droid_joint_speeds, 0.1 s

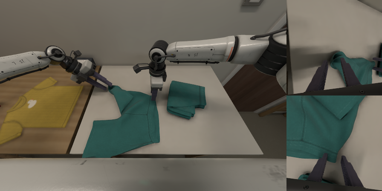R joints 93 18 -105 88 -87 76 -21, 474 -56 834, 0 0 -100, 100 0 0, 41. L joints 85 54 -100 83 -59 57 -157, 531 214 844, 9 -56 -82, 11 -82 57, 39. Torso joints 333. Base. Head 0 54. Camera 143 0 1292, 58 0 -81, 0 -100 0

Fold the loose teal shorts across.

[-0.10, -0.03, -0.05, -0.05, -0.08, -0.08, 0.00, 0.68, -0.08, -0.06, 0.01, -0.05, -0.01, -0.06, -0.01, 0.70, 0.003, 0.000, 0.000, 0.00, 0.00, 0.00]
